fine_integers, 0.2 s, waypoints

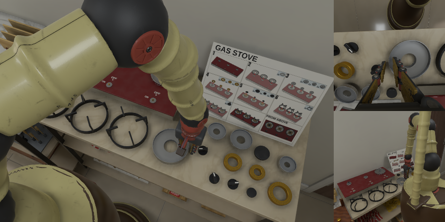R 455 -259 908, 0 0 -100, 1 100 0, 22. Base. Camera 111 -328 1790, 46 20 -87, 38 -92 -1
45533,-25876,90824,150,31373,41,2200,0,0,0

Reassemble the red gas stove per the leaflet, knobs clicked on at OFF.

45578,-25869,89728,148,31297,40,2,-1,0,1
